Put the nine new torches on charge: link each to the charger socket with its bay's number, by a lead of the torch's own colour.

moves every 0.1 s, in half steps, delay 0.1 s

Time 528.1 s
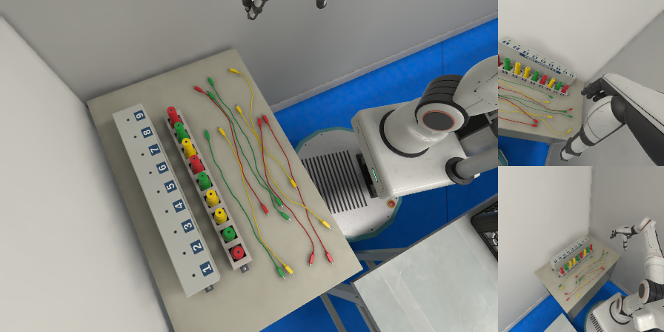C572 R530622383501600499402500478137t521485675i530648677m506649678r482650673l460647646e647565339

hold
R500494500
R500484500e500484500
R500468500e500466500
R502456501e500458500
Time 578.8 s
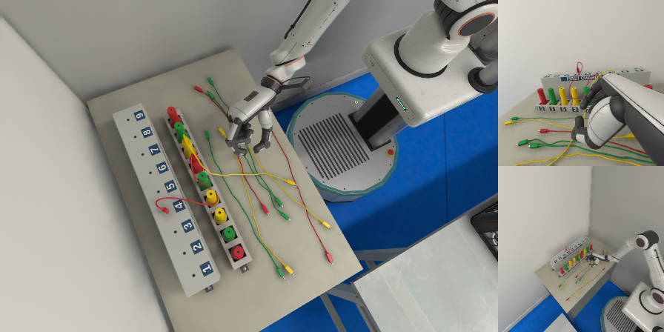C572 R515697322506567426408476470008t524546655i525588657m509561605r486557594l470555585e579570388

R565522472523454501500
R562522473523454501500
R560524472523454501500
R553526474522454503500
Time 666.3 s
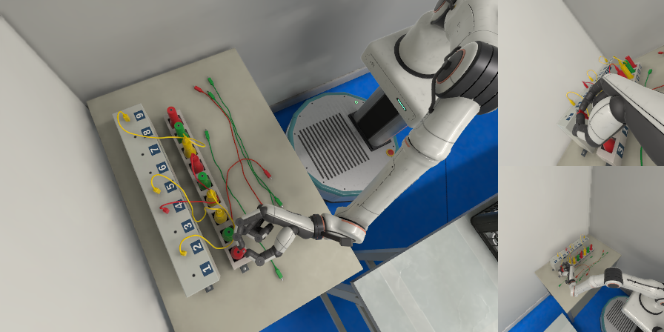C572 R508684252424518437435486574000t525553654i526580656m509564589r486561580l469559572e606598323

R494512500484504490500
R497504503491502495500
hold
hold
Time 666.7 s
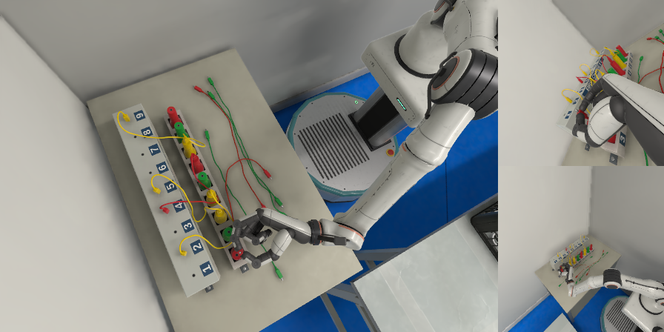C572 R506687251423513438438501578000t525553654i526580656m509564589r486561580l469559572e606602322

R501498503
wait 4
R499496504
R498496506
hold
hold
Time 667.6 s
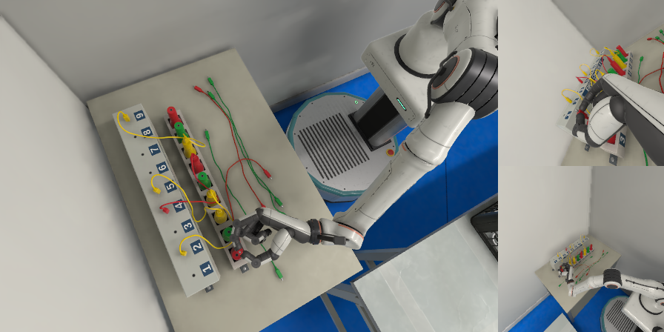C572 R506687252423514438437500578000t525553654i526580656m509564589r486561580l469559572e606601322

hold
R498500499499502502500
R496506494499506504500
R494510494498508506500
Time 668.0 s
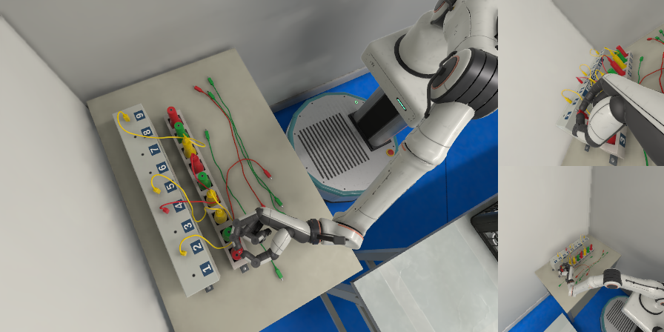C572 R506687252423514438438500578000t525553654i526580656m509564589r486561580l469559572e606602322

R496510494496506505500
R496512499
R499510502t503523488
R501510504
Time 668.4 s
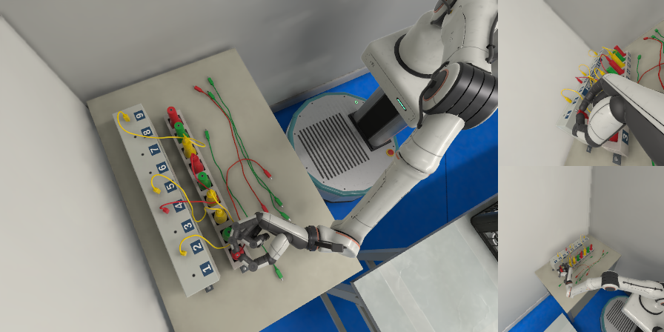C572 R504689250420510441441500581000t525553654i526580656m509564589r486561580l469559572e606609320

R501510503
R501510504502500501500
R502510505
R502510505501500503500
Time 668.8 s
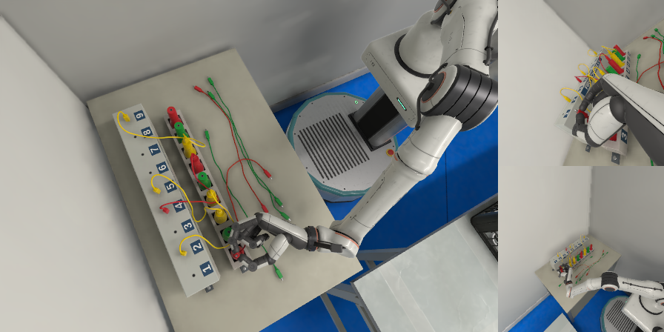C572 R504691250420510442441499581000t525553654i526580656m509564589r486561580l469559572e606610320

R503512503503500503500
R501512504
R501512504501502503500
R501510504503502503500
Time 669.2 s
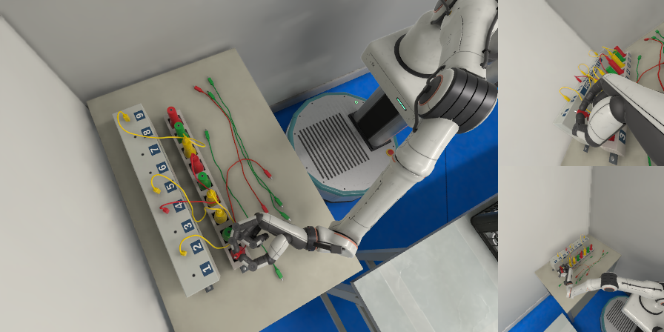C572 R504692250419510442441496581000t525553655i526580656m509564589r486561580l469559572e606612320

R503512503
R502514505504500501500
R502512505503500503500
R502510507
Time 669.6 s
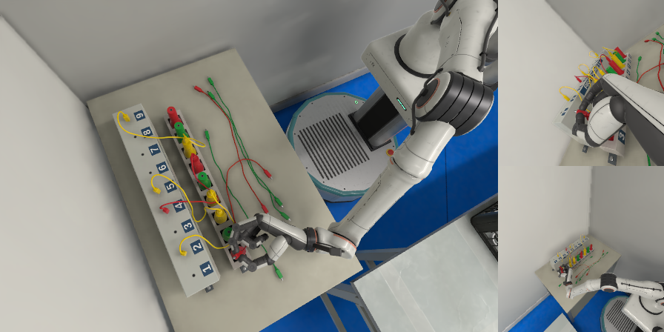C572 R504693250419510442442494581000t526553655i526580656m509564589r486561580l469559572e606614319

hold
hold
R502502505
R501496503
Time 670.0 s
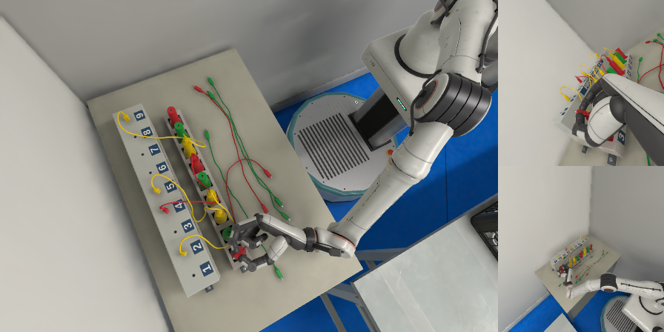C572 R504693250419510443442492581000t526553655i526580656m509564589r486561580l469559572e606615319

R502492501
R501488503
R501482504
R501480504
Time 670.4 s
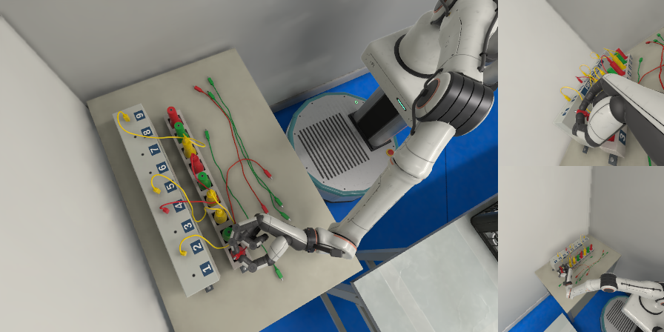C572 R504692249419511443442492581000t526553655i526580656m509564589r486561580l469559572e606613319

R501480503
R501480503
R501486503
hold
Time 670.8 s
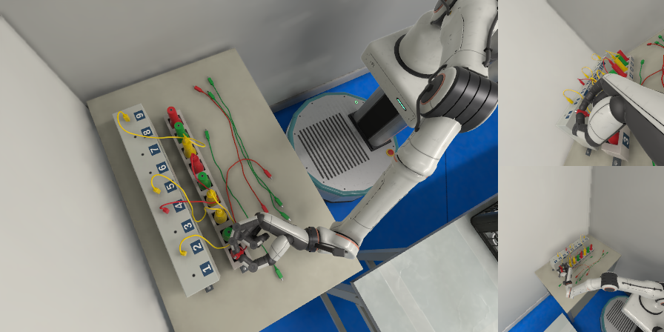C572 R504689249419510443442492581000t525553655i526580656m509564589r486561580l469559572e606610320

R499498502
hold
hold
hold
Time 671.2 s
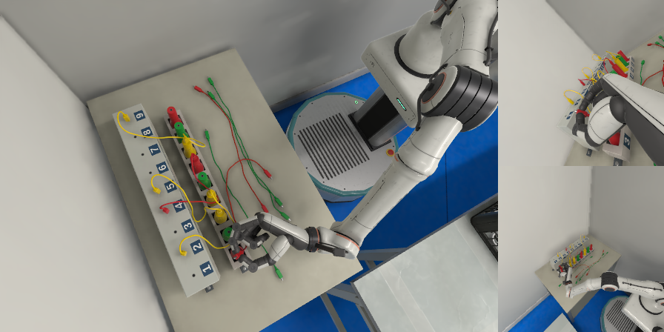C572 R504688249419510443442492581000t525553655i526580656m509564589r486561580l469559572e606610320

R505484504504500499500
R510470508511498499500
R516458520520496498500
R522458541527494496500
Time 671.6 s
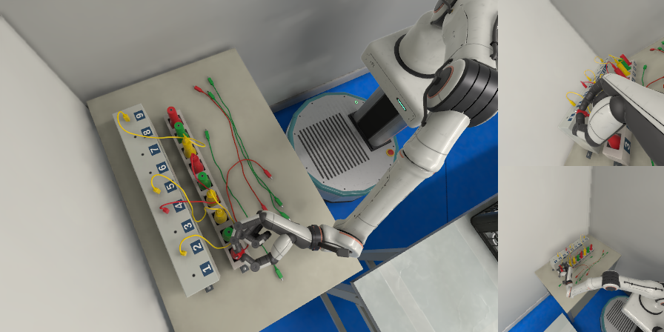C572 R506684250419514442441488580000t525553655i526580656m509564589r486561580l469559572e607606321

R520464566534488493500
R516478588539482490500
R513494604541480486500
R513506610539480486500
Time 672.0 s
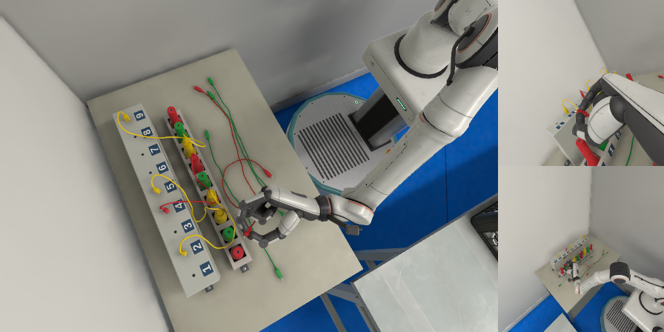C572 R510679266427535441432472567000t525553655i526580656m509564589r486561580l469559572e607586329

R511514610537480485500
R510520611537480485500
R511522610534480486500
R513524610534480486500
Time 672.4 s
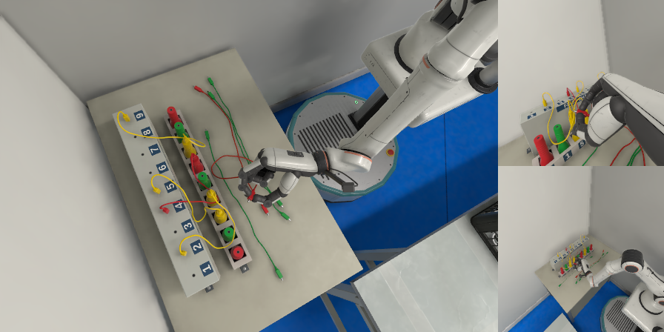C572 R513684289442559444419464546000t525553655i526580656m509564589r486561580l469559572e604569344

R512522606532482486500
R514524608532482486500
R514526606532480486500
R515528605532480486500
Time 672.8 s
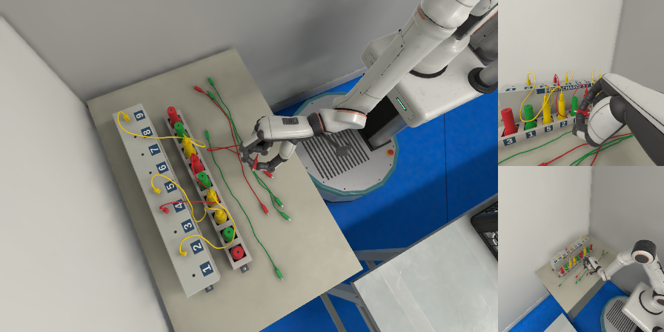C572 R517691313456577453410464524000t525553655i526580656m509564589r486561580l469559572e602560360

R515528603532482488500
R517530603534482488500
R518532601532480488500
R519532599532480488500
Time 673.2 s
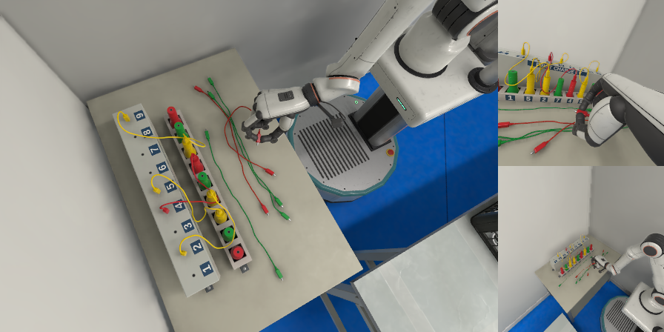C572 R521699336470590468405469502000t525553655i526580656m509564589r486561580l469559572e600555374

R518534601532478488500
R517534597532478488500
R519538593534476486500
R517540580535474485500
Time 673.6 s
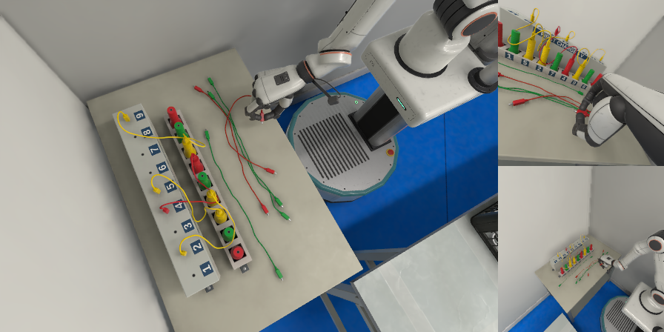C572 R526707359483598487404480479000t525553655i526580656m509564589r486561580l469559572e598553386

R511540559531474485500
R505534534525478489500
R502526513518482491500
R500514500511488493500
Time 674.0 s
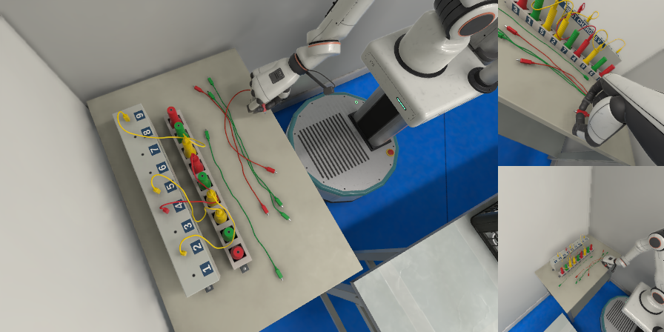C572 R528716371493600506409496458000t525553655i526580656m509564589r486561580l469559572e595555391

R501506496
hold
hold
hold
hold
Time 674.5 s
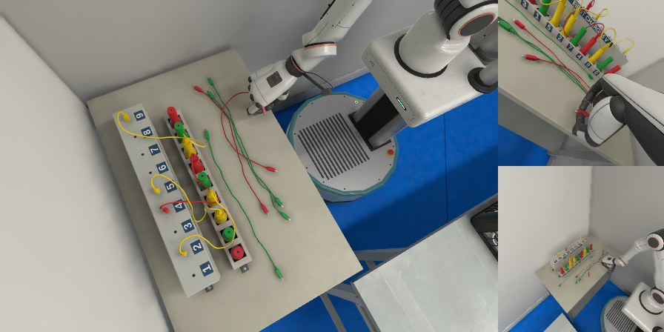C572 R528717370495600508411499455000t525553655i526580656m509564589r486561580l469559572e593556390

hold
hold
R501500498
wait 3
R504508499t502519490i504481490r500501499
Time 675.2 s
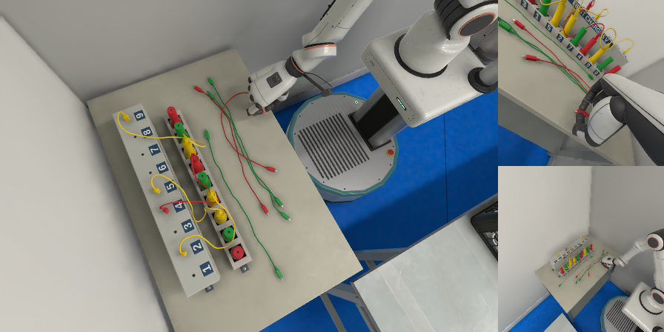C572 R528717370495600508411499455000t525553655i526580656m509564589r486561580l469559572e593556390

R507520498501500503500t501515493i503485493
R509522492t500512494i502488494
R509516486500500500500t500511495i502489495
R510512482t501509495i502491495
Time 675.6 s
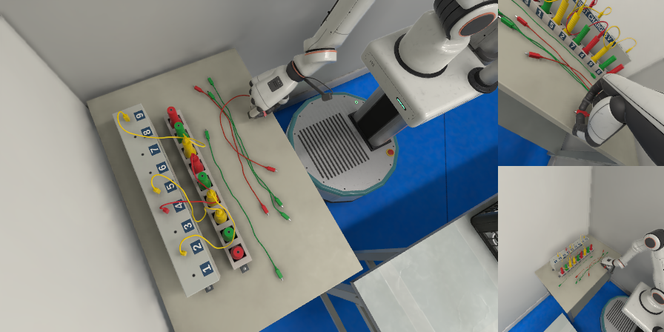C572 R529721369494599509411499455000t525553655i526580656m509564589r486561579l469559572e591558389

R511510480t501508496i502491496
R513510481i501492496
R510508482t501507497i501493497
R508506490
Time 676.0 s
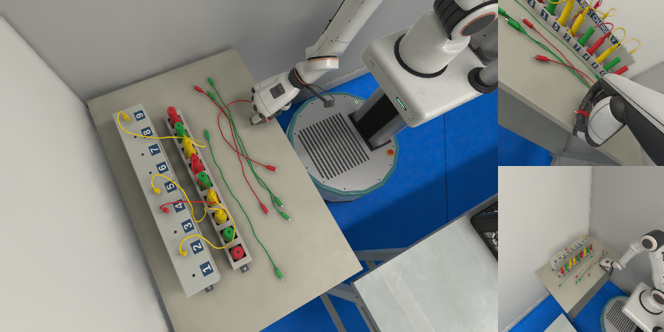C572 R531723365494599509411499455000t524553654i526580656m509564589r486561579l469559572e589560385

hold
hold
Rt501506497
Rt501505498i501495498
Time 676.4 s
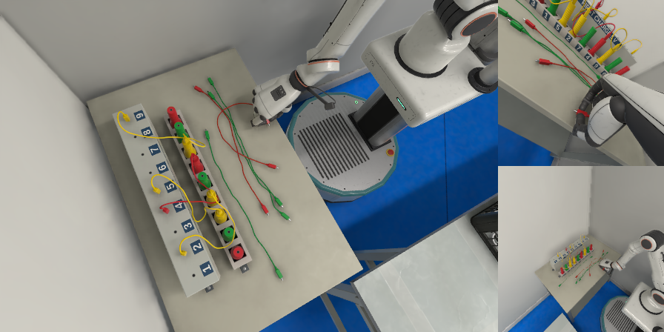C572 R532724364494599509411499455000t524552654i526580657m509564589r486561579l469559572e589560384

Rt500502499i500498499
Rt499500500i500501500
Rt500499500i500501500
Rt500498500i500501500
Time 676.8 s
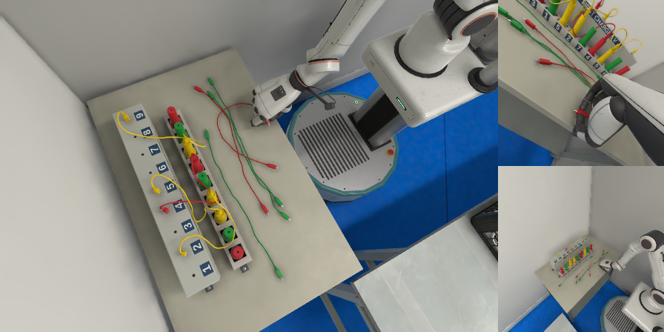C572 R532724364494599509411499455000t524551655i526581657m509564589r486561579l469559572e589560384

R502498501t501498500i500502500
Rt500496500i499505500m500500501r500500501l500500501
Rt500491500i499509500m500499507r500499502l500499502
Rt500493500m500499508r500497509l501497507
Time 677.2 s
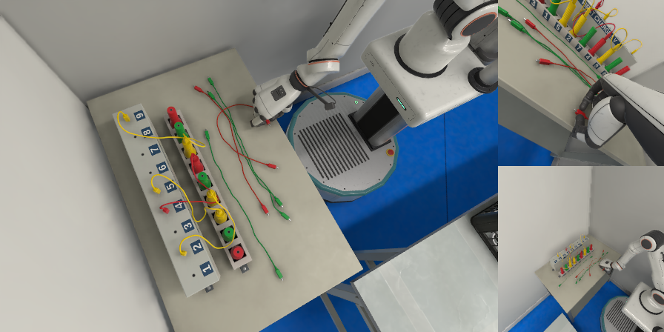C572 R532724364494599509411499455006t524548655i525585657m509564589r486561580l469559572e589560384

Rm500500508r500498506l502496507
Rm500500508r500498509l501498507
Rm500499507r500499507l500499505
Rm500499506r500498505l500501504
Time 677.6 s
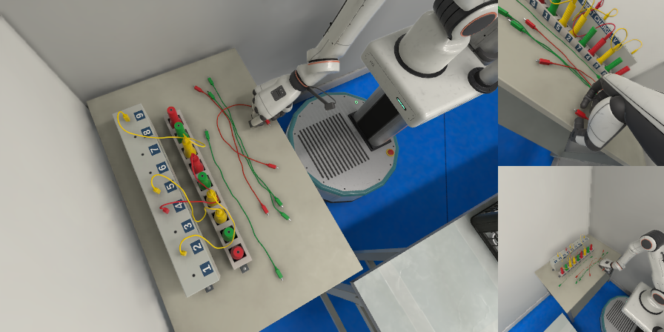C572 R532724364494599509411499455014t524542655i525591657m509563601r486558589l470555581e589560384

Rr500500503l501500503
hold
hold
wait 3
R502490501
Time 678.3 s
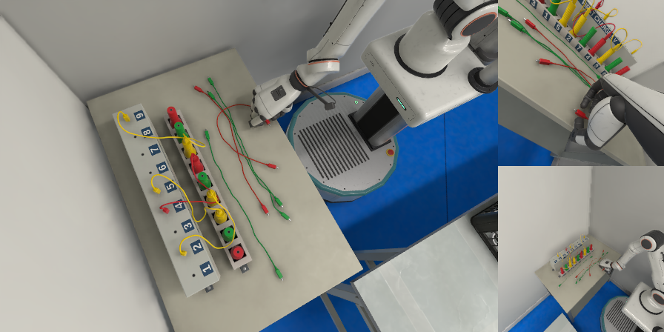C572 R532724364494599509411499455014t524542655i525591657m509562605r486557594l470555585e589560384

R501478503
R499468504
R498462506
R500460506
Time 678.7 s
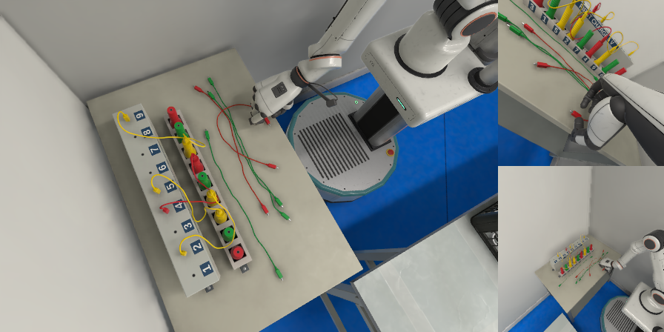C572 R532720364494599509411499455014t524542655i525591657m509562605r486557594l470555585e592557385

R500460506
R501466504
R499470504
R501482503
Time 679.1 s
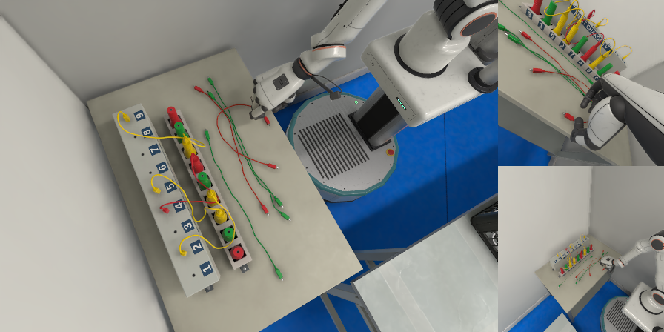C572 R531711365494599509411499455014t524542655i525591657m509562605r486557594l470555585e600552387

hold
hold
R500500500502494501500t500502500i500498500
R501502498501488503500t500501500i500498499
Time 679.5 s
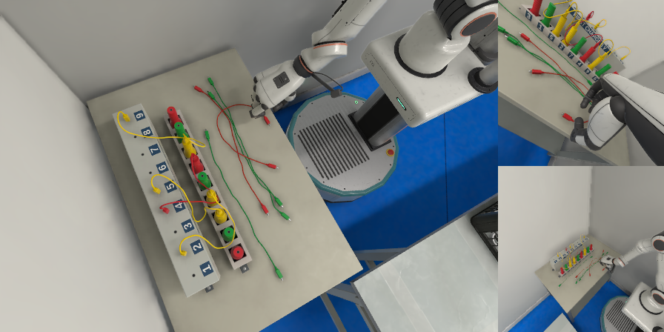C572 R531710365494599509411499455014t524542655i525591657m509562605r486557594l470555585e602551388

R502504494501478504500t500503499i500496498m500500498r500500498l500500498
R504508493502468505500t500499500i500499500m500500501r499500500l500500501
R505508491504460508500t500501499i500498499m499500500r500500499l500500499
R507508492502456507500t500503499i500496499m500500497r500500497l500501497
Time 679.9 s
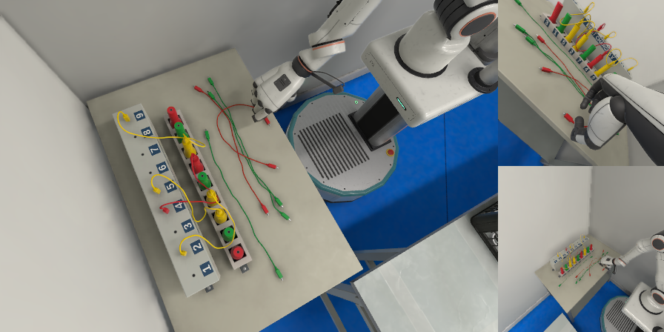C572 R531711364489599510422497438011t524543654i525589656m509562605r486557593l470555584e600552389

R507510492502452507500t500500501i500499500m500500501r500500501l501500500
R506510494500450506500t500501500i500499500m500500501r500500501l501500501
R508508496501450504500t500500501i500501501m500500503r500500502l500499502
R508508496501452504500t500501500i500499500m500500501
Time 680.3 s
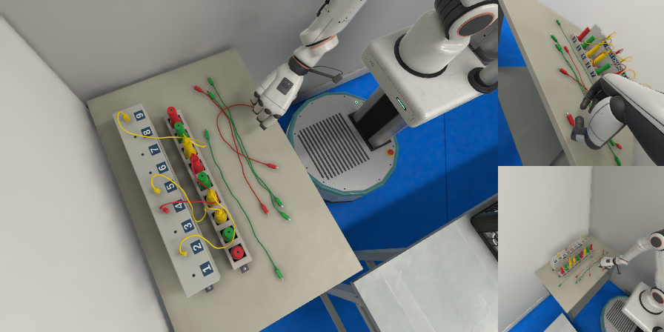C572 R532713362481598507445495416009t524545654i525587656m509561604r486557593l470556584e595554393

R508506496501452504500i500500501l500500501
R507506498501450504500
R504504499501452504500
R506506500501452504500
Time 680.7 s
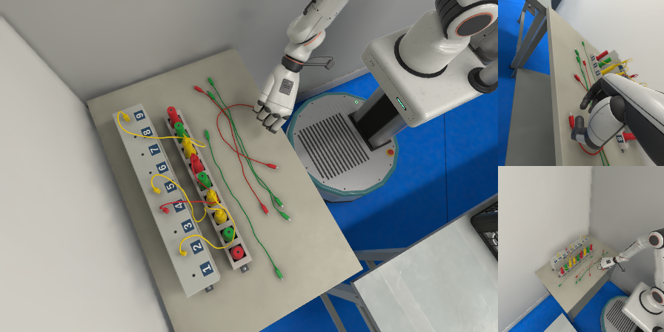C572 R533715360475597499484495401008t525545654i525588657m509561605r486557594l470555585e591557396

R504504499501450503500
R504504501501450503500
R503502503501452503500
R505500504504452501500
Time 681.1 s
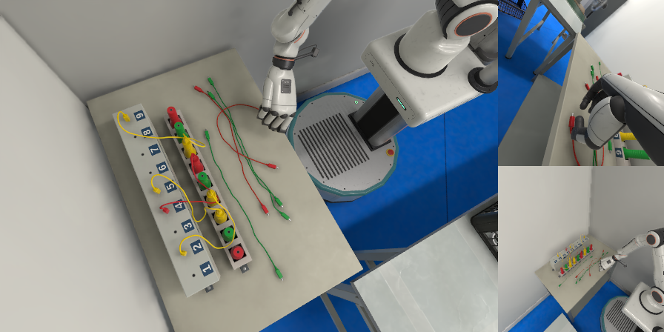C572 R534716360474596491518495402008t525545654i525588657m509561605r486557594l470555585e586561398

R503498503504452501500
R501498503504452501500
R501498503506454502500
R499498502506452502500
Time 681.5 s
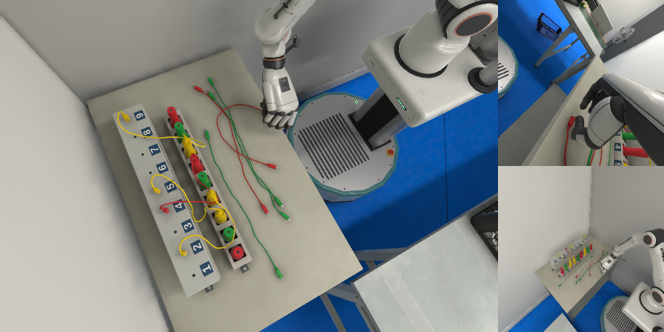C572 R535716360477596483556499417008t525545654i525588657m509561605r486557594l470555585e582565397

R499496502506452500500
R499496502506452500500
R499494502506452500500
R499494502506452500500
